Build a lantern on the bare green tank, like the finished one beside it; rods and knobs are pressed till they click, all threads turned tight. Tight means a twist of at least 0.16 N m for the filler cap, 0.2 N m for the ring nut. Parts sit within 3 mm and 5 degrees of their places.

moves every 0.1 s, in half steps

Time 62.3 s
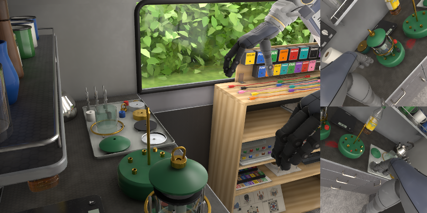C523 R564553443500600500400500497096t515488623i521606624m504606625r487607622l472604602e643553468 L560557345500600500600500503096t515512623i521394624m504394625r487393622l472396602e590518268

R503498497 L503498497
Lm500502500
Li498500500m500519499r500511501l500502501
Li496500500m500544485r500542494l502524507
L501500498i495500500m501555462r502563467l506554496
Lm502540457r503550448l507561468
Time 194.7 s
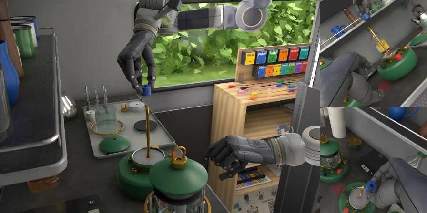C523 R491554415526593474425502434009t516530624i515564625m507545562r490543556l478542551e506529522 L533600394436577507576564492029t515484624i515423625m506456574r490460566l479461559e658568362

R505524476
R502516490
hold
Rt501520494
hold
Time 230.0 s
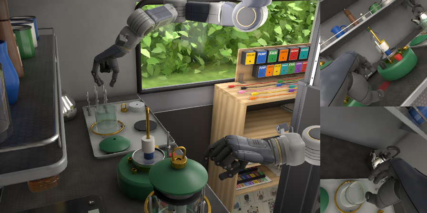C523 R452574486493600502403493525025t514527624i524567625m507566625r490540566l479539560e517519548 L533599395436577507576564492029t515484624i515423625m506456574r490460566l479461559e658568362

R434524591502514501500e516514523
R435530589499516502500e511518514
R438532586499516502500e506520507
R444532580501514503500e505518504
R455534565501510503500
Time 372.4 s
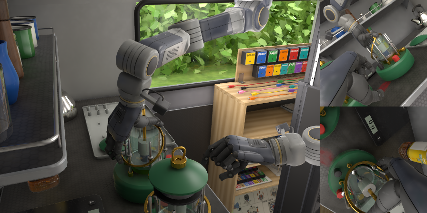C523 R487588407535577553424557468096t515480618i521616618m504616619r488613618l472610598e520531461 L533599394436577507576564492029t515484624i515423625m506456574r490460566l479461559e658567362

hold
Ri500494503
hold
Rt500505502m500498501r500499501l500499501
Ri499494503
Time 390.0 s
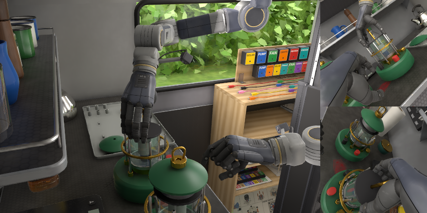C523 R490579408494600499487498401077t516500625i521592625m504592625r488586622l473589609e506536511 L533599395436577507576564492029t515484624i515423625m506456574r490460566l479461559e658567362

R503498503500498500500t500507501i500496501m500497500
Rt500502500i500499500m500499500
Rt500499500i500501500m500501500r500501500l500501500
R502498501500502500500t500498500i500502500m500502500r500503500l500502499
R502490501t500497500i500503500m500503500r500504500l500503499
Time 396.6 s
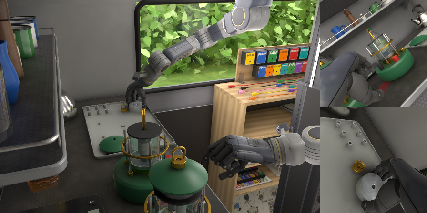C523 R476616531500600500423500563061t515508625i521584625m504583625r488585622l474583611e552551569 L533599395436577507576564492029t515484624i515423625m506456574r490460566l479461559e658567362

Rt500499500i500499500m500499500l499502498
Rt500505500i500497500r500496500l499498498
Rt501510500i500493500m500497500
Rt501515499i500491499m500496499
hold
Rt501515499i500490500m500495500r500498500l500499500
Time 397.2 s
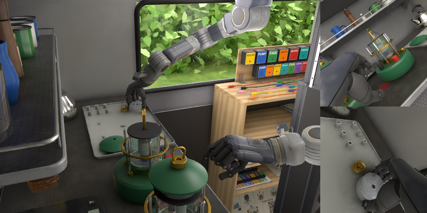C523 R476616532500600500423500563059t515509625i521584625m504582625r488578622l473580609e552551569 L533599395436577507576564492029t515484624i515423625m506456574r490460566l479461559e658567362

Rm500495500
Rt501514499
Ri499490499l500499500
R502492496
R503468484500498500500
R505442469500496500500e479476502
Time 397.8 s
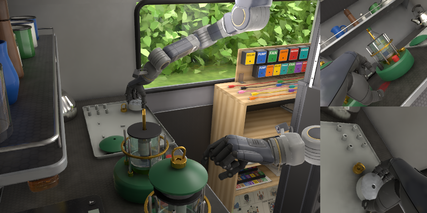C523 R476613530500600500422500563058t515509625i521584625m504582626r488577622l473579609e552550569 L533599395436577507576564492029t515484624i515423625m506456574r490460566l479461559e658567362

R510426445500488500500e470468499
R512420422500478500500e459470492
R512424407498472499500e450472484
R513428400498468499500e446474478
R514432398500468500500e438472467
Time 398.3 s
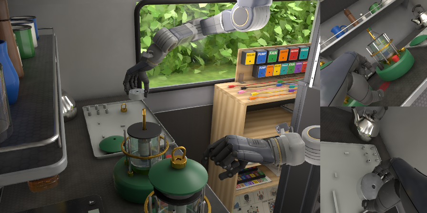C523 R479590506500600500409500542058t515509625i521584625m504582626r488577622l473579609e540542566 L533599395436577507576564492029t515484624i515423625m506456574r490460566l479461559e658567362

R514436398500468500500e436474462
R514440397500468500500e434474452
R513442394500468500500e433474445
R514442392500468500500e433470439
R514444392500468500500e438472430
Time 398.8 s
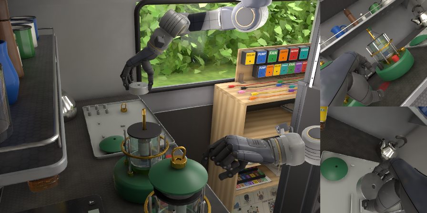C523 R483574476500600500401500512058t515509625i521583625m504582626r488577622l473579609e522534552 L533599395436577507576564492029t515484624i515423625m506456574r490460566l479461559e658567362

R514448392498468499500e445472424
R515452390498468499500e450470422
R513454389500468500500e455474420
R513454389499468502500e462474414
R514458388497468501500e470474412
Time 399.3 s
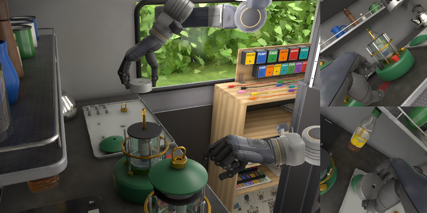C523 R486561445500600500402500481058t515509625i521584625m504582626r488577622l473579609e508525529 L533600395436577507576564492029t515484624i515423625m506456574r490460566l479461559e658567362

R515462386498468499500e476478412
R513470389500468500500e483478413
R513478396499472502500e489486418
R511490408497478501500e496494428
R508500425497484501500e500498438
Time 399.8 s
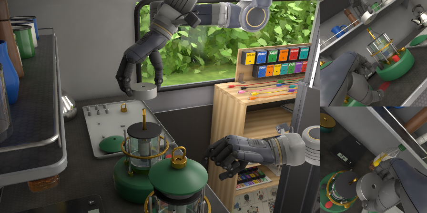C523 R490555415500600500410501456058t515509625i521584625m504582626r488577622l473579609e504520506 L533599394436577507576564492029t515484624i515423625m506456574r490460566l479461559e658567362

R507510446
R505518465499498502500
R503512484
hold
hold
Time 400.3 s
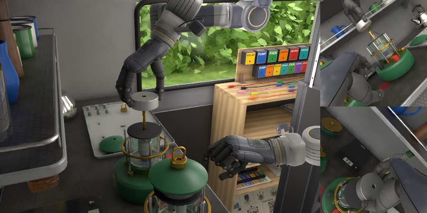C523 R490558408500600500411500454058t515509625i521584625m504582626r488577622l473579609e505521498 L533599394436577507576564492029t515484624i515423625m506456574r490460566l479461559e658567362

R500500504t500514499m500496499
hold
hold
R500500504
hold
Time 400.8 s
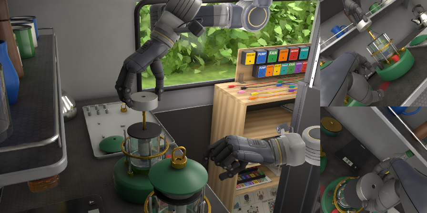C523 R490559408500600500411500454058t515509625i521583625m504582625r488577622l473579609e505522498 L533599394436577507576564492029t515484624i515423625m506456574r490460566l479461559e658567362

hold
hold
R502500501
R502502501
R502506501
R502508501
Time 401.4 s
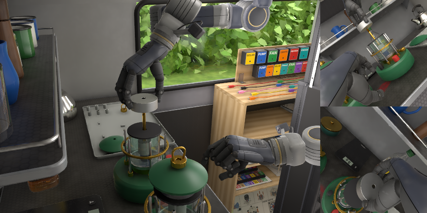C523 R490560408500600500411500455058t515509625i521583625m504582625r488577622l473579609e505522498 L533599395436577507576564492029t515484624i515423625m506456574r490460566l479461559e658567362

R502510501
R501520503
R501548503e501524503
R501570503e502532505
R503556503
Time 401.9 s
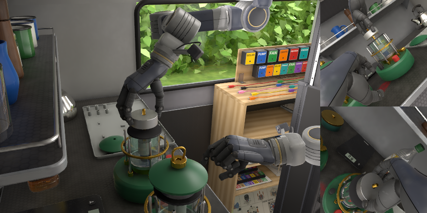C523 R490572408500600500411500455058t515509625i521583625m504582625r488577622l473579609e505528499 L533599395436577507576564492029t515484624i515423625m506456574r490460566l479461559e658567362

R503528503
R501512503
R501504503
R501502503
hold
hold
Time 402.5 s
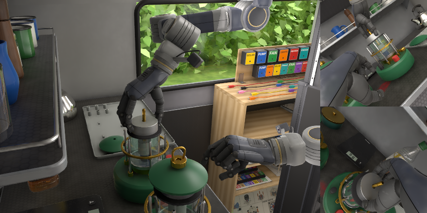C523 R490575408500600500411500454058t515509625i521584625m504582625r488577622l473579609e505530500 L533599395436577507576564492029t515484624i515423625m506456574r490460566l479461559e658567362

R502500501500498500500t500511499i500493499m500497499
R502498501500496500500t500504500i500498500m500499500
R503498503500498500500t500499500i500501500m500501500r500501500l500501500
R503498503500502500500t500498500i500502500m500502500r500503500l500503500
R501492503t500497500i500503500m500503500r500504500l500504500
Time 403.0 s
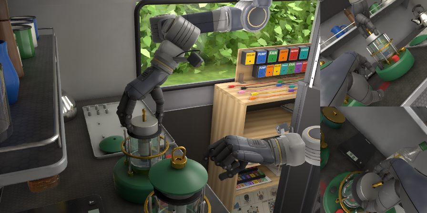C523 R490575408500600500411500454062t515507625i521586625m504584625r488579622l473581609e505530500 L533599395436577507576564492029t515484624i515423625m506456574r490460566l479461559e658567362

R502482501t500496500i500504500m500504500r500505500l500505500
R502474501t500489500i500511500m500512500r500518500l500514498
R499470506500502500500t500483499i500518499m500519500r500524500l500518495
R490476526500506500500t500481496i500519497m500521498r500521498l500520491e497486521
R479490550497510501500r500515497l500513493e498492539
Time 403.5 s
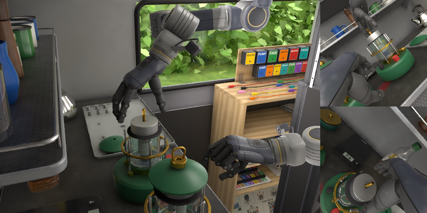C523 R489569410500600500410500456096t515489623i521605624m504604625r488603622l473600605e505527501 L533599394436577507576564492029t515484624i515423625m506456574r490460566l479461559e658567362

R468514571497524501500l499509494e500510553
R461538585497538501500l499504497e504526553
R459554589496542500500l499503498e508532554
R458562586496544500500l500502499e512536552
R457566584497544501500e514540546
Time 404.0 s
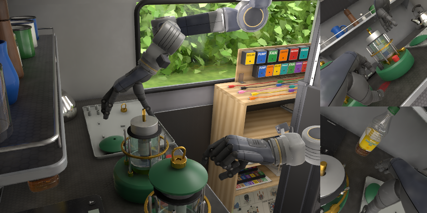C523 R478580432499600497401498488096t515484621i521610622m504610623r488611620l472608600e506534516 L533599395436577507576564492029t515484624i515423625m506456574r490460566l479461559e658567362

R457568579497544501500l500501499e516540538
R460568572497542501500e514536526
R463566562499538502500
R467560549499528502500
R472552538499520502500
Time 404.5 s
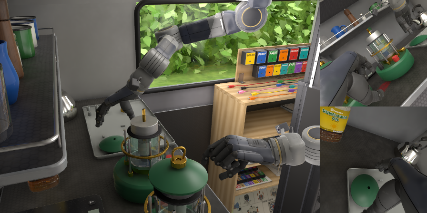C523 R465600452496600495404498526096t515484621i521610622m504610623r488611620l472608599e510544524 L533599395436577507576564492029t515484624i515423625m506456574r490460566l479461559e658567362

R479542526499510502500
R484532515
R492516507
R498504504
hold
hold
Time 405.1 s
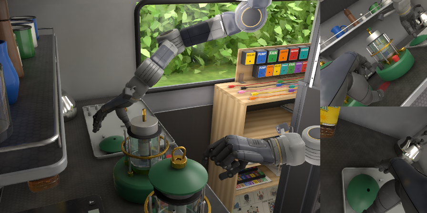C523 R462606454496600495404497529096t515484621i521610622m504610623r488611620l472608599e512548525 L533599395436577507576564492029t515484624i515423625m506456574r490460566l479461559e658567362

hold
hold
R503496499e496492498
hold
hold
R504498500
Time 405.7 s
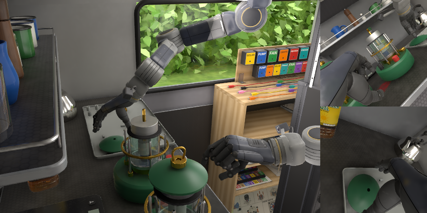C523 R462606454496600495404497529096t515484621i521610622m504610623r488611620l472608599e512547525 L533599395436577507576564492029t515484624i515423625m506456574r490460566l479461559e658567362

hold
R502498501
R501514503
R501540503
R501552503
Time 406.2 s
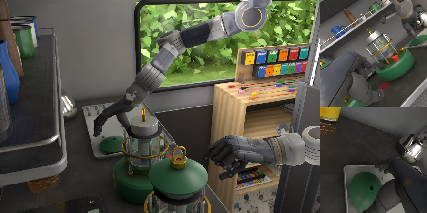C523 R462612454496600495404497529096t515484621i521610622m504610623r488611620l472608599e512549525 L533599395436577507576564492029t515484624i515423625m506456574r490460566l479461559e658567362

R502544501
R502530501e502508492
R502516501
R502508501
hold
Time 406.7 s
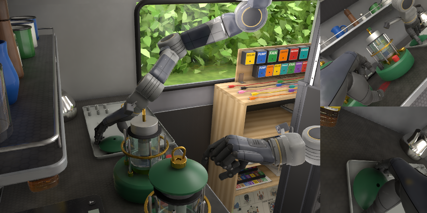C523 R462618454495600495404497529096t515483621i521610622m504610623r488611620l472608599e513552523 L533599395436577507576564492029t515484624i515423625m506456574r490460566l479461559e658567362

Rt501500500
R502502501500502500500
hold
R502500501500500500500
Rt501508504i500490503m500492502r500491502l500493505
Rt500511504i500486503m500488502r500487502l500490506
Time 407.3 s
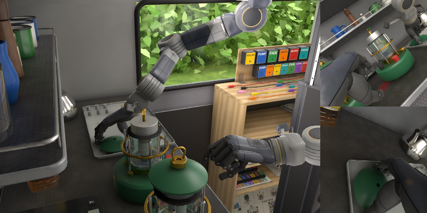C523 R462618454495600496404497529096t515484621i521608623m504610624r488609620l472607600e513552523 L533599395436577507576564492029t515484624i515423625m506456574r490460566l479461559e658567362

Rt500512503i500489502l500491506
Rt500504501i500506498l500496502
Rt501499500m500493501r500496500l500497501
Rt500501501i500493502m500498501r500496500
Rt500508502i500487503m500497501r500499500
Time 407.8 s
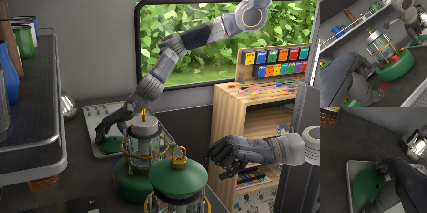C523 R462617454495600496404496529096t515485622i521606623m504602625r488597622l472597606e513552523 L533599395436577507576564492029t515484624i515423625m506456574r490460566l479461559e658567362

Rt500514503i500486503m500497501r500499500l500499501
Rt500515503i500491501m500496500
Rt500517504i500488501m500491500l500497501
Rt500518505l500496502
Rt500517505r500498500
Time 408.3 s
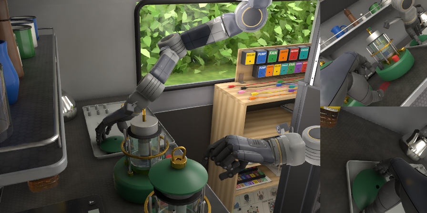C523 R462617454495600496404496529096t514486622i521599625m504600624r488597621l472593608e513552523 L533599395436577507576564492029t515484624i515423625m506456574r490460566l479461559e658567362

hold
Rt501518505i499489501m500494501
hold
R502502501
hold
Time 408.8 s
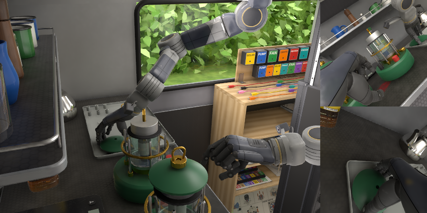C523 R462617454495600496404497529096t515486622i521599624m504600625r488596621l472591608e513552523 L533599395436577507576564492029t515484624i515423625m506456574r490460566l479461559e658567362

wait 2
R504500502
hold
R502498501
R502496501
R502490501
R502486501
R502484501
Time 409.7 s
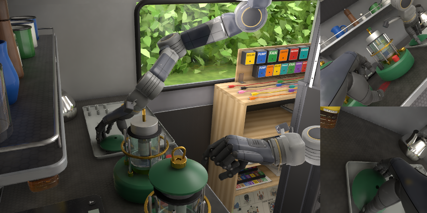C523 R462616454495600495404497529096t515486622i521599624m504600625r487596621l472591608e513551524 L533599395436577507576564492029t515484624i515423625m506456574r490460566l479461559e658567362

R502486501t499518504
R502490501
hold
hold
hold
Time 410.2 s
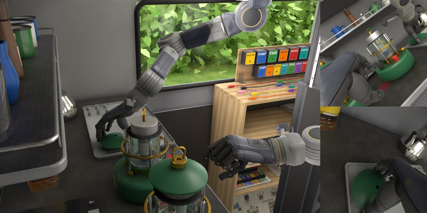C523 R462614454495600495404497529096t515486622i521599624m504600625r487596621l472591608e513551524 L533599395436577507576564492029t515484624i515423625m506456574r490460566l479461559e658567362

R503466497
R506430492500496500500e488468503
R513406482500480500500e484452510
R520394472500464500500e486446516
R525392459501454498500e487444509
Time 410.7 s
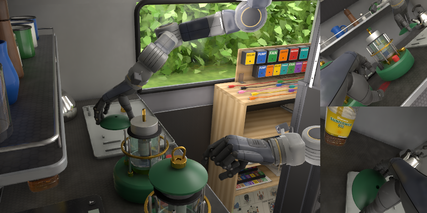C523 R465592449496600495401497511096t515486622i521599624m504600625r487596621l472591608e510541526 L533599395436577507576564492029t515484624i515423625m506456574r490460566l479461559e658567362

R530396448501450498500e487446500
R536402440503450499500e486450492
R540408432503450499500e486454478
R544416423500448500500e486456467
R548424419500448500500
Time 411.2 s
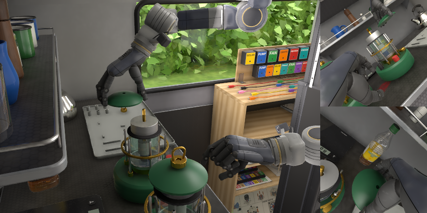C523 R475569432499600495406498466096t515486622i521599624m504600625r487596621l472591608e506527523 L533599395436577507576564492029t515484624i515423625m506456574r490460566l479461559e658567362

R550438420500452500500
R550454420500456500500
R545476426500466500500e493484444
R538498436500476500500
R530516454500488500500
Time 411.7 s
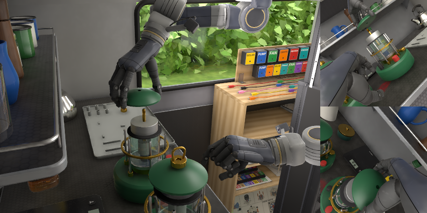C523 R488559410501600497425498433096t515486622i521599624m504600625r487596621l472591608e504523508 L533599394436577507576564492029t515484624i515423625m506456574r490460566l479461559e658567361

R520522472500496500500
R509514489
R504504500
hold
hold
Rt499517504i500488502r501498501
